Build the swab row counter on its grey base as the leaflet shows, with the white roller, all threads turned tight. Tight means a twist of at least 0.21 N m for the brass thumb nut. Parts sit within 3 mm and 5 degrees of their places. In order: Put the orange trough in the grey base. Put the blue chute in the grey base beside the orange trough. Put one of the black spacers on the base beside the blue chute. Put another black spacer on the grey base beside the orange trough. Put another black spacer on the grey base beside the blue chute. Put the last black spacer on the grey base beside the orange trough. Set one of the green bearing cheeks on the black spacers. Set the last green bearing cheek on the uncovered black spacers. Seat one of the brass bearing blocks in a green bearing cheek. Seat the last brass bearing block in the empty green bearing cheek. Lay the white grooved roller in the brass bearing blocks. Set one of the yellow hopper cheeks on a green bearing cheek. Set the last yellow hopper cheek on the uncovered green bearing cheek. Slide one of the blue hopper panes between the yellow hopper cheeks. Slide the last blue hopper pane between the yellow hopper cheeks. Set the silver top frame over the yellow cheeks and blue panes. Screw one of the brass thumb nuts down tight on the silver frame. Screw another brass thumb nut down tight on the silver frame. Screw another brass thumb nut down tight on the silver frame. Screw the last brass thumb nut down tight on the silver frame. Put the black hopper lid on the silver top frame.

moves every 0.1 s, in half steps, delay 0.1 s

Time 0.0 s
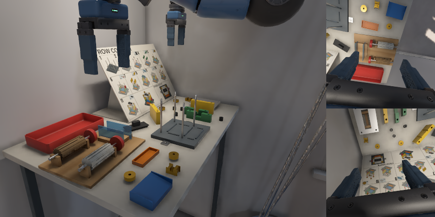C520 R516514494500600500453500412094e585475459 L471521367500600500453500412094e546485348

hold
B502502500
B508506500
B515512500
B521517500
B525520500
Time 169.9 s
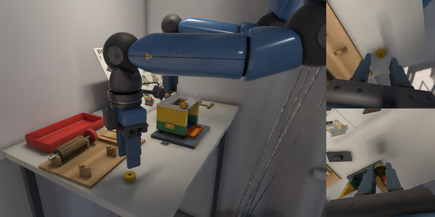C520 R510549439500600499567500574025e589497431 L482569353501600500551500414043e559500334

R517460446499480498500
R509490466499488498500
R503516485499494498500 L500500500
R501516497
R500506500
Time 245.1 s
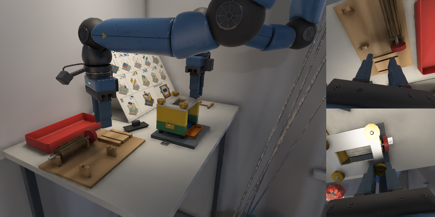C520 R529551422500600499549500587026e609500429 L460561385500600501442500582036e531494349

hold
hold
hold
R499500498500546500500
R499500498500592500500
R499500498500606500504
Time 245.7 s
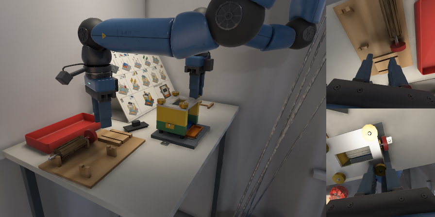C520 R529551421500600500569500572025e609500429 L460561385500600500442500582036e531494349

R499500498500608500500
R499500498500608500500
R500500500500608500500
R500500500500608500500
R500500500500608500500
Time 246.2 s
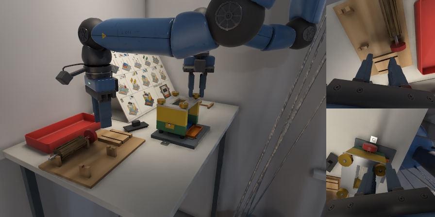C520 R529551421500600500594500467025e609500429 L460561385500600500442500582036e531494349

R500500500500608500500
R500500500500608500500
R500500500500608500500
R500500500500608500500
R500500500500610500500
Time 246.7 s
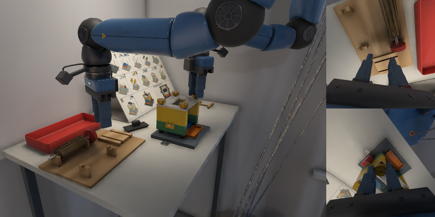C520 R529551422500600500529500404025e609500429 L460561385500600500442500582036e531494349

R500500500500610500500
R500500500500608500500
R500500500500608500500
R500500500500608500500
R500500500500608500500
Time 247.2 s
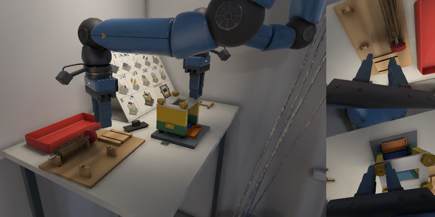C520 R529551422500600501425501434025e608500429 L460561385500600500442500582036e531494349

R500500500500608500500
R500500500500608500500
R500500500500608500500
R500500500500610500500
R500500500500610500500
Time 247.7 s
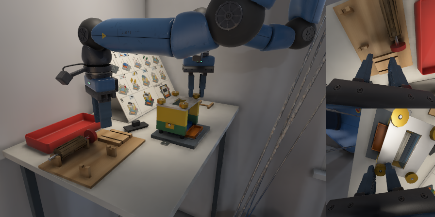C520 R529551422501600500405501532025e608500429 L460561385500600500442500582036e531494349

R500500500500608500500
R502500499500608500500
R502500499502600499510
R500500500502562499500
R500500500500522500500
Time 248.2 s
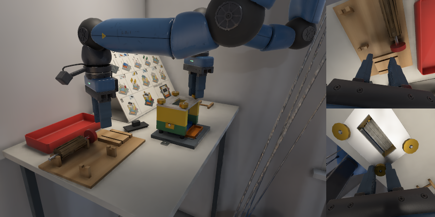C520 R530551422501600500463500593025e608500429 L460561385500600500442500582036e531494349

hold
hold
hold
hold
R500500500500454500500
R500500500500406500500
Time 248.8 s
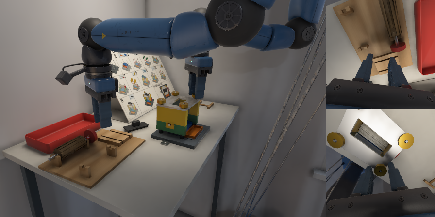C520 R529551422501600500454500589035e608500429 L460561385500600500442500582036e531494349

R499498498498392501500
R499498498498390501500
R500500500500390500500
R501500502500390500500
R500500500500390500500
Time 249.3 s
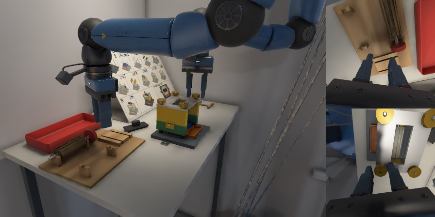C520 R529551422501600500400501504035e608500429 L460561385500600500442500582036e531494349

R502500499500392500500
R502500499500392500500
R500498500500390500500
R500498500500390500500
R500500500500390500500
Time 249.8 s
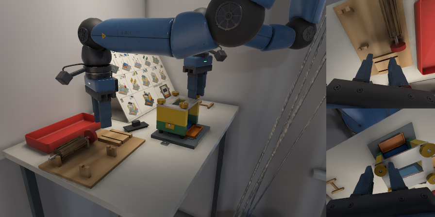C520 R529551422500600500457500410035e608500429 L460561385500600501442500582036e531494349

R500500500500390500500
R500500500500390500500
R500500500500390500500
R500500500500392500500
R500498500500392500500
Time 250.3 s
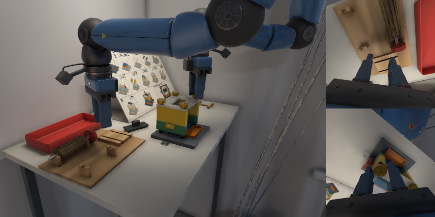C520 R529552422500600500548500412035e609500429 L460561385500600500442500582036e531494349

R500498500500390500500
R500500500500390500500
R500500500500390500500
R500500500500390500500
R502500499500392500500
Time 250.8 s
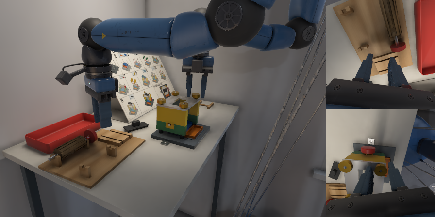C520 R529551422500600500600500500035e608500429 L460561385500600500442500582036e531494349

R502500499500392500500
R500498500500390500500
R500498500500390500500
R500500500500398500494
R500500500500438500500
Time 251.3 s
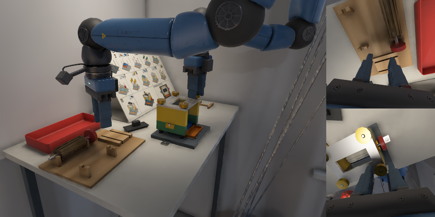C520 R529551421501600500547500588035e608500429 L460561385500600500442500582036e531494349

R500500500500480500494
hold
R500500500500500500494
hold
R500500500500500500494
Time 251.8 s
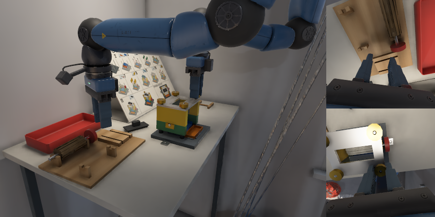C520 R529551422501600500544500590025e608500429 L460561385500600500442500582036e531494349

hold
R500500500500508500494
R500500500501546502500
R500500500501588502500
R500500500500606500500
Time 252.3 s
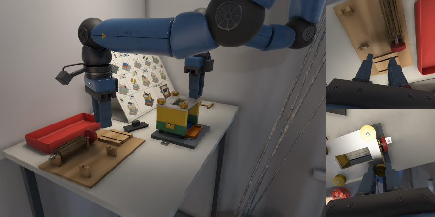C520 R529551422500600500579500561025e608500429 L460561385500600500442500582036e531494349

R500500500500610500500
R500500500500610500500
R500500500500610500500
R500500500500610500500
R500500500500610500500
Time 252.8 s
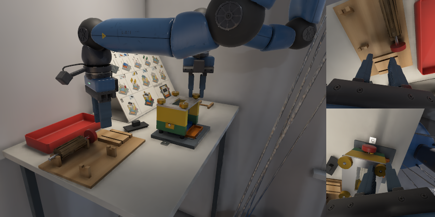C520 R529552422500600500596500471025e608500429 L460561385500600501442500582036e531494349

R499500498500610500500
R499500498500610500500
R500500500500610500500
R500500500500610500500
R500500500500610500500
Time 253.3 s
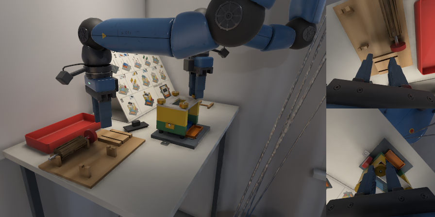C520 R529552422500600500521500402025e609500429 L460561385500600500442500582036e531494349

R500500500500608500500
R500500500500608500500
R500500500500610500500
R500500500500610500500
R500500500500610500500
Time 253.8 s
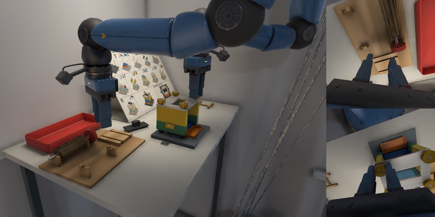C520 R529552422500600500426500433025e609500429 L460561385500600501442500582036e531494349

R500500500500610500500
R500500500500610500500
R500500500500610500500
R500500500500610500500
R500500500500610500500
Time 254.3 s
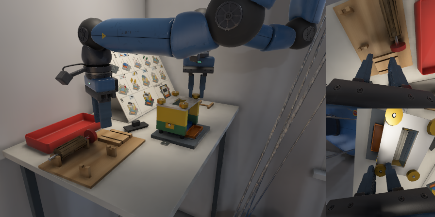C520 R529552421500600500409500542025e609500429 L460561385500600501442500582036e531494349

R500500500500608500500
R500500500500610500500
R500500500500602500510
R500500500500562500500
R500500500500522500500
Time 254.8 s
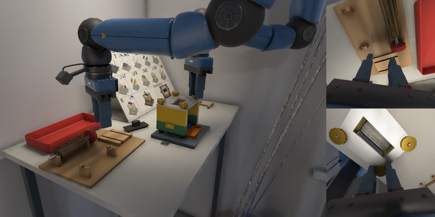C520 R529552422500600500467500594025e608500429 L460561385500600501442500582036e531494349

hold
hold
hold
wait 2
R502498499500454500500
R502498499500406500500
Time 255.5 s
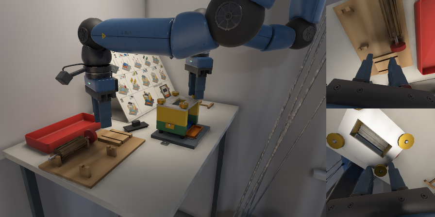C520 R529552421500600500454500589035e609500429 L460561385500600500442500582036e531494349

R500500500500392500500
R500500500500390500500
R500500500500390500500
R500500500500390500500
R500500500500390500500
